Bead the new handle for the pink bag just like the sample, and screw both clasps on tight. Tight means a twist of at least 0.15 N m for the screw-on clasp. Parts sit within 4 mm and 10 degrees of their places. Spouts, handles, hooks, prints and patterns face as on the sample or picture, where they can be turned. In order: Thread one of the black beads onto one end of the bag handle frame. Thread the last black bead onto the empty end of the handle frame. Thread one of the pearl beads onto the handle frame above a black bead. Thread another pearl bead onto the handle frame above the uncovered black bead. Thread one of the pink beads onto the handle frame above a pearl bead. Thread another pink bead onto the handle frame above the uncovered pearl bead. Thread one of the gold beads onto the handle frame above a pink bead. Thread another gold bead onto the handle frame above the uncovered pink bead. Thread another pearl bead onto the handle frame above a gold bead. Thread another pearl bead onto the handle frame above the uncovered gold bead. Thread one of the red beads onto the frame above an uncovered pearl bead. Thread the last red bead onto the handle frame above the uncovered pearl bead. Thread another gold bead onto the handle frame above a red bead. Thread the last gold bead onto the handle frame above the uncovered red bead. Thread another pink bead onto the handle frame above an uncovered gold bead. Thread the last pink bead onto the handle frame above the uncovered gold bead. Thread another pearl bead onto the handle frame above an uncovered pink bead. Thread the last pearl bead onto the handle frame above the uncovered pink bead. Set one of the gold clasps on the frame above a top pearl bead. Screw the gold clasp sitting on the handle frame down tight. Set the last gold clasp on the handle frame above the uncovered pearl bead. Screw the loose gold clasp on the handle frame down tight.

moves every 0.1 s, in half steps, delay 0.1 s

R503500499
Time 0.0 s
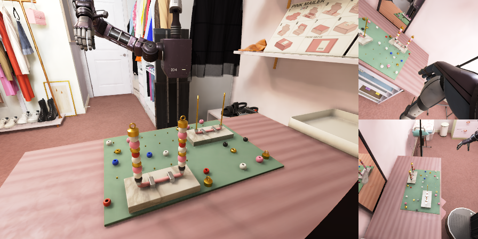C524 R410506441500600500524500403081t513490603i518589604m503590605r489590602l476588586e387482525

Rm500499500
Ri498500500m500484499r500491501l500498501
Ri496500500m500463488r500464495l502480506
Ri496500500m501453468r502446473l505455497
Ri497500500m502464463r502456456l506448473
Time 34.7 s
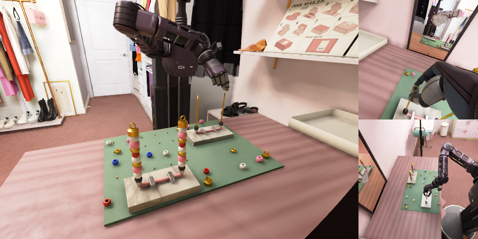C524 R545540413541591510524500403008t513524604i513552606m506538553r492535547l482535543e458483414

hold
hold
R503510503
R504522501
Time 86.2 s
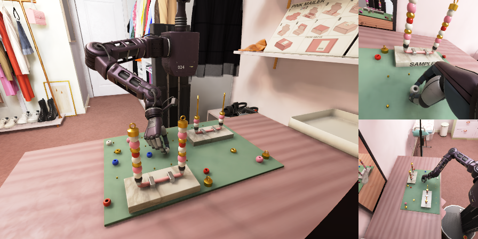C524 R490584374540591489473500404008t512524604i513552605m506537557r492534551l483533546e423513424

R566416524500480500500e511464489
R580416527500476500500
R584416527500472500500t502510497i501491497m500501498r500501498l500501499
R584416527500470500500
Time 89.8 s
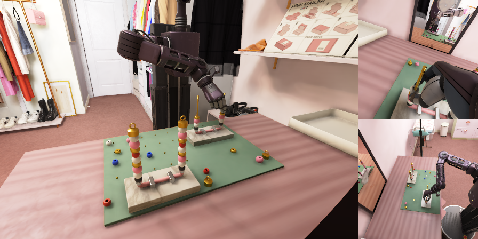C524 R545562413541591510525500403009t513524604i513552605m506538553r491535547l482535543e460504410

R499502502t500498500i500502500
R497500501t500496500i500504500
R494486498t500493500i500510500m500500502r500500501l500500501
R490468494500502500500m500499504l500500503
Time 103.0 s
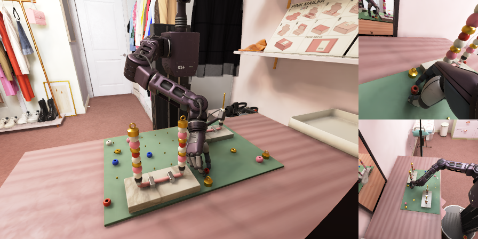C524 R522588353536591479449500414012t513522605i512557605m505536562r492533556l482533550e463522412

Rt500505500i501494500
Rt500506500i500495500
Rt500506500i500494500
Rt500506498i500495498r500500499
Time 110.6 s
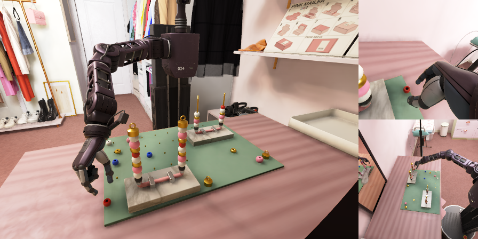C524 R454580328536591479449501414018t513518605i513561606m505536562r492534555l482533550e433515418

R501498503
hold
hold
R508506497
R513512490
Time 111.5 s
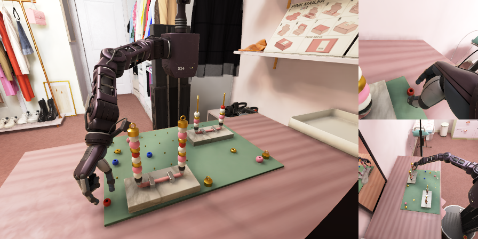C524 R457586324536591479448500414018t513518605i513561606m505536562r492534555l482533550e442521415

R504512500
hold
hold
hold
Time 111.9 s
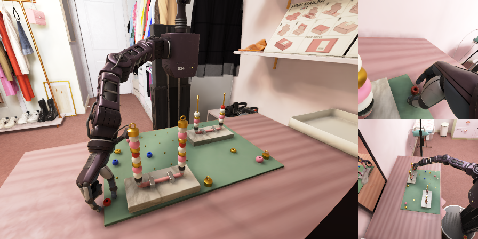C524 R457588324536591478448500414018t513518605i513561606m505536562r492534555l482533550e444523415

Rt500506500i500494500
hold
Rt500506500i500494500
Rt499506500i500494500
Rt499506500i500494500
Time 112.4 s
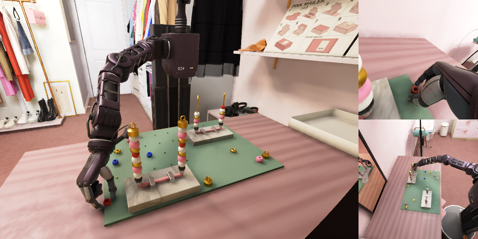C524 R457588324536591478448500414011t513522605i513555606m505536562r492534555l482533550e444523415

R501500503t499507499i500493499
Rt499504499i500497499
Rt500508497i501493497m500500499r500500499l500500499
Rt500512496i502490496m500500497r500500497l501500498
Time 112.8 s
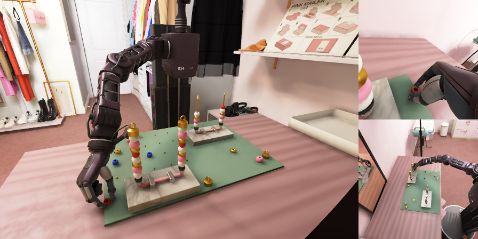C524 R457588324536591478448500414007t513524605i513552606m505536562r492534555l482533550e444523415

hold
R501498503i501492498m500500497l501500498
R501494503m500500497r500500498l500500498
R503484503r500500498
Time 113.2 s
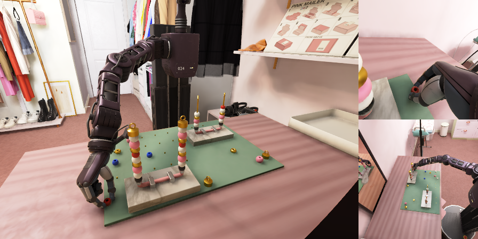C524 R457588324536591478448500414006t513525605i513551605m505537559r492534553l483533548e444523415

R505472509500498500500t500507498i501493498m500500497r500500498l500500498
R516456524500494500500t501505499i501494498r500501498l500501498e464452505
R532442545500488500500l500501499e441436520
R545436567500484500500t501506499i501493498
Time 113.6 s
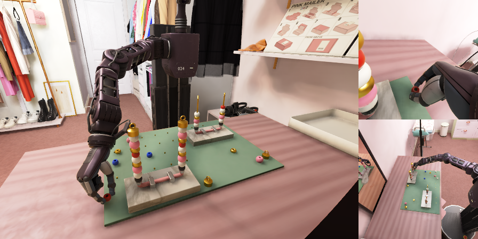C524 R459582326536591479451500413006t513525605i513551605m505537556r492534550l482533545e437514417

R555436580500480500500t501508498r500501500
R561442584500476500500t500509498i501492498r500501499
R567446586500474500500t501510497i502491497m500501499l500501499
R567448586500472500500t501511497i502490497r500501498
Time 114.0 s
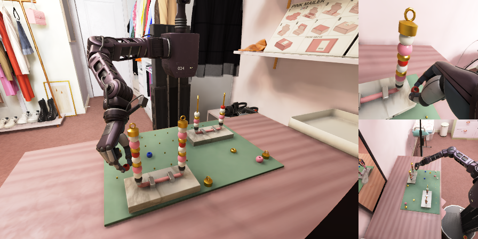C524 R470570341538591484463499407006t513526605i513551606m505537555r492535549l482534545e424507423

R569446587501468498500m500501498l500501498e466476527
R567448586501466498500t501510497
R567448586503464499500
R568446585502464501500
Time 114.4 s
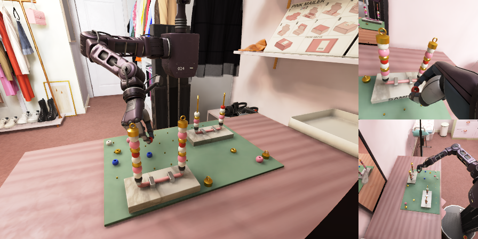C524 R483560359541591492483499401006t513526605i514551606m505538553r492536548l482535543e418503428

R568446583502462501500
R568446583500462500500
R570446584500462500500e496478505
R570448585500464500500e504472500
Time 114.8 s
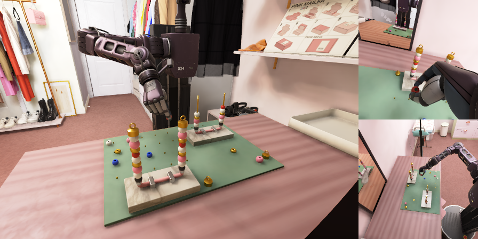C524 R496549375541591503508499400006t513526604i514551606m505538553r492536548l482535543e417500429

R570452585502464501500
R570460584502468501500
R571470582503470499500
R561484569501476498500
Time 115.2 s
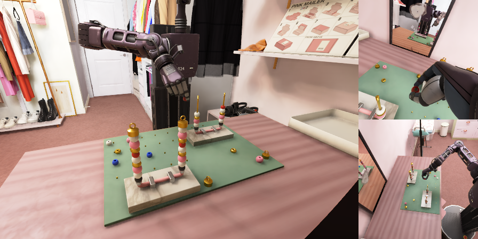C524 R510541392539591512531500405006t513526604i514551606m505538553r492536548l482535543e421495427

R546496552500484500500
R528502533500492500500
hold
hold
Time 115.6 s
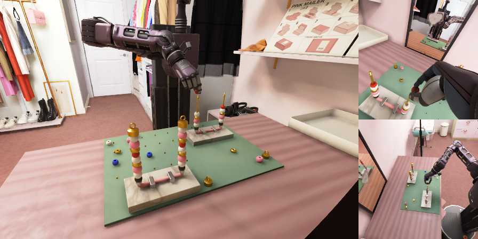C524 R517540402538591516540500408006t513526604i514551606m505538553r492536548l482535543e424494425

hold
hold
hold
R504506501t502509498i501490497r499501499
R505516504e504500495
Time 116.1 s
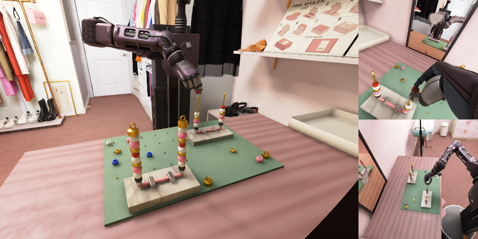C524 R518540402538591517540500408006t513526604i514551606m505538553r492536548l482535543e424494425

R505528504
R503536503
R503554503
R502568501
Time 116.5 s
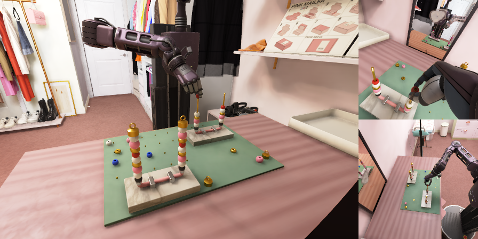C524 R518546402538591517540500408006t514526605i513551606m505538553r491537547l482535543e425497423

R502564501
R501548503
R501524503
R501508503
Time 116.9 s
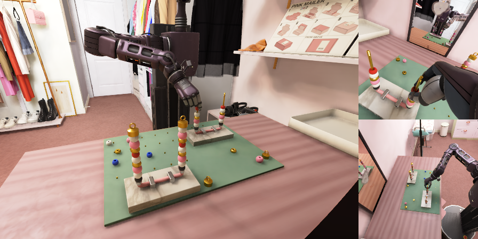C524 R518558402538591517540500408006t514526605i513551606m505538553r491537547l482535543e426502422

hold
R501500503
hold
Rt500505499i500495499
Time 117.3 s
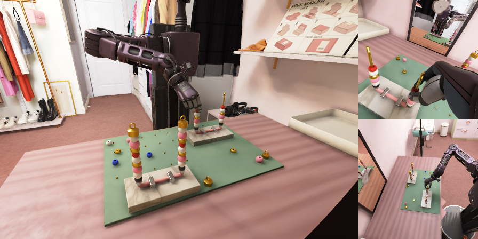C524 R518558402538591517540500408006t514526605i513551606m505538553r491537547l482535543e426502422

R500500500t500499500i500499500
R500502500t500498500i500502500
R499502502t500496500i500504500
R493502497t500491499i500511499m500500502r500500501l500500501
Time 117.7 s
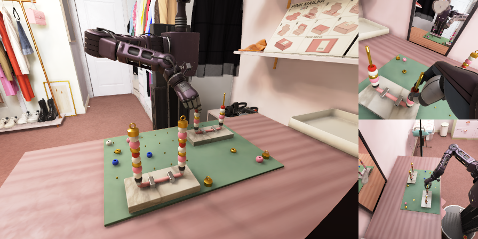C524 R518558402538591517540500408009t514524605i513553606m505538553r491537547l482535543e426502422

R482502491500498500500t499492499m500501503r500498505l500500503
R476506478500494500500t499495500i500506500m500500505r500499503l500499503
R479512462500490500500t499499500m500500505r500498505l501498505e488490508
R495522447500486500500m500499504r500500503l500499503
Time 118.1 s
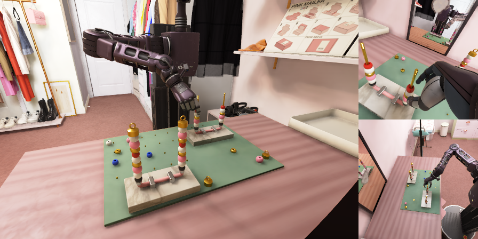C524 R514560399538591518543500410022t513516604i513562605m505538557r491535551l481534546e423502424

R522530438500482500500m500499504
R549536440500482500500r500500502l500500501
R572538447500488500500
R585540458497494501500m500500501l501500501
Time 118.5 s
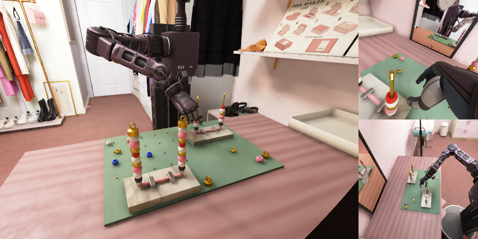C524 R520566387536591523553500415021t513517604i513562606m505537562r491535554l481533549e436501417

R589542466497496501500e601520462
R586544473r500499501e595524471
R579546479l500499501
R565542487500500500500
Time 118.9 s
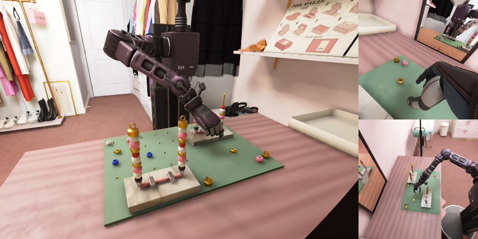C524 R537575380534591523555500417021t513517604i513562606m505537562r491534555l482533549e455506411

R546530492
R527516498
R513506501
R504502501
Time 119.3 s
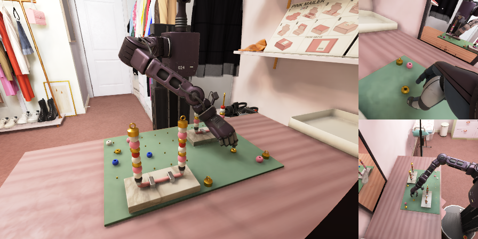C524 R545580378534591523556500417021t513517604i513562606m505537562r491534556l482532550e462510410

hold
hold
R507504505
R515512506
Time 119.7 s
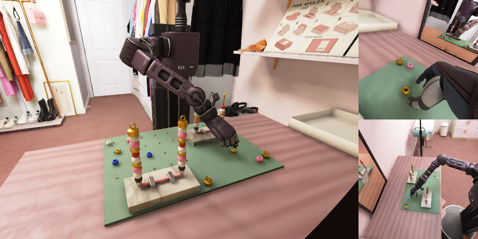C524 R545581378535591523555500417021t513517604i513562606m505537562r491534556l482532550e462510410

R522524509
R524530510
R519530507
R511524504
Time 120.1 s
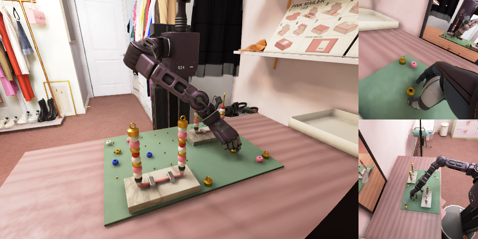C524 R549586379534591523556500417021t513517604i513562606m505537562r491534556l482532550e466515410

R505514504
hold
hold
hold
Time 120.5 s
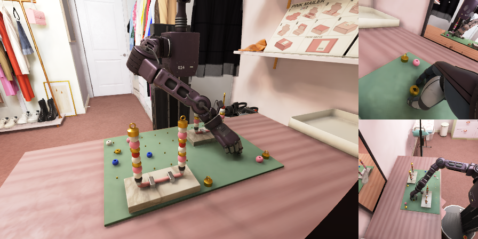C524 R550588380535591523555500417021t513517604i513562606m505537562r491534556l482532550e467516410

hold
Rt500505500i500494499
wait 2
Rt500505500i500496500
Rt500505500
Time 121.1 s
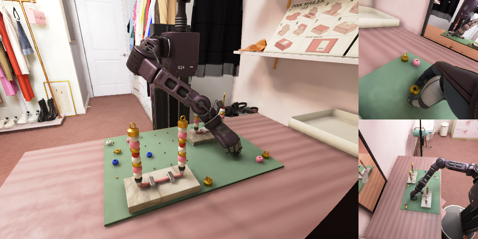C524 R550588380535591523555500417015t513520605i513556605m505537562r491534556l482532550e467516410

Ri500497501
Rt499506499i500496500
Rt499506500i500495500
Rt499502500i500498500
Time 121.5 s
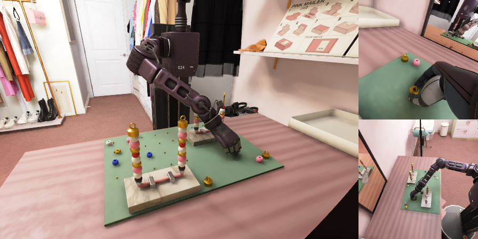C524 R550588380535591523555500417010t513523605i513553606m505537562r491534556l482532550e467516410

Rt500506498i501494498r500500499l501500499
Rt500510497i501490497m500500497r500500497l501500498
hold
Rt500511497l501500498
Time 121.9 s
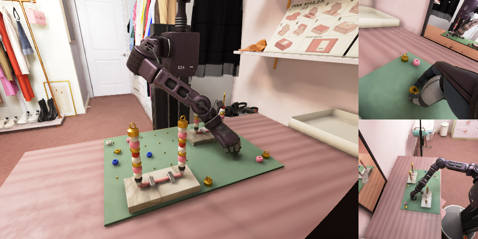C524 R550588380535591523555500417009t513523605i513552605m506537560r491533553l482533548e467516410

R502496501m500500497r500500498l501500498
R502486501500498500500r500500498
R499470502t500507498i501494498m500500497r500500498l500500498
R499446508500496500500t501505499i501495499m500500497r500501498e484458498
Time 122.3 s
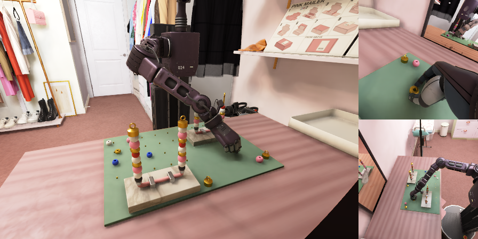C524 R550586379534591524556500417009t513524604i513552606m506537557r492533551l483533546e467514410

R495420517498494499500m500500499l500501499e475440497
R491406533500502500500e463438501
R489398549502516501500t500505499m500500501r500501500e455448504
R491394561500526500500e452458507
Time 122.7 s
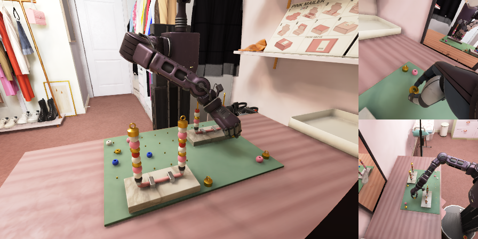C524 R548568385535591523554500416009t513523604i513553606m506537556r492534550l482533545e460503410

R490396565498532499500t500507499i501493498e462456509
R489396567500532500500t500508498i501492497m500500499r500501499
R488398568500528500500t500509498i501491497l500501499
R490410574500524500500t500510497i501491497m500500498r500501498
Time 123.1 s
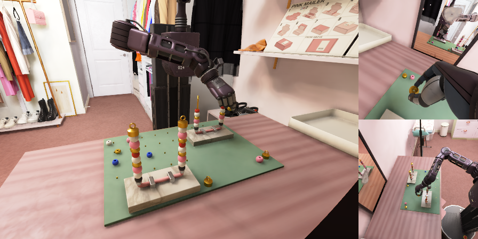C524 R546548397539591514535499406009t513523605i513552605m506537556r492535550l482534545e454494412

R491432578502520501500m500500498l500501498e505452509
R497462574502514501500r500501498
R503488559502508501500m500501498
R504506538502504501500
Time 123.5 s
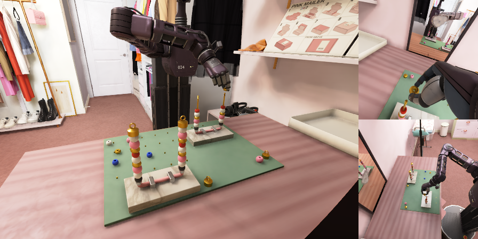C524 R545538411541591510525499403009t513524604i513552605m506537554r492536548l482535543e456487413

R503506519t501507498i501494498
R502502507t501505499i501496499m500499502r500499501l500500501
Ri501495499m500499503r500499502l500499502
Rt500505499
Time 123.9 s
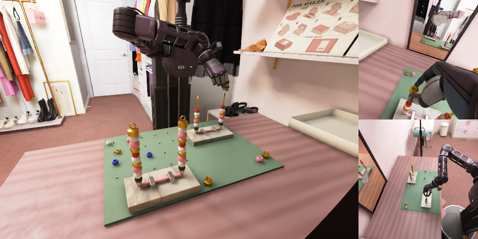C524 R545539413541591510524500403009t514524604i513553606m506537554r492536548l482535544e457487413

R501502503m500500502r500499502
R501508503
R501516503
R503524503
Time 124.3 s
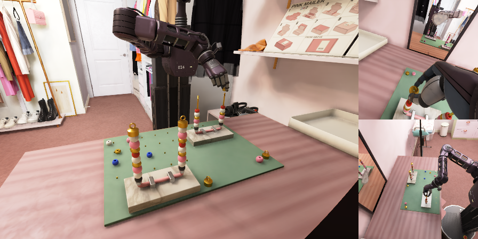C524 R545541413541591511524500403009t513523604i513553606m506537556r492535550l482534545e457489413

R503532503
R501544503
R501554503e507528494
R501550503
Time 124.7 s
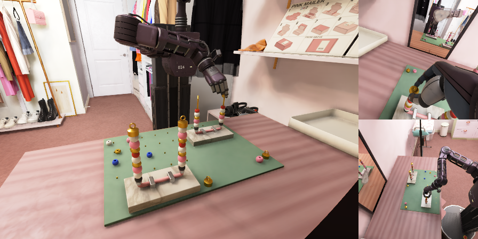C524 R545549413541591511524500403009t513524604i513553606m506537556r492535550l482534545e458494411

R501538503
R501520503
hold
hold
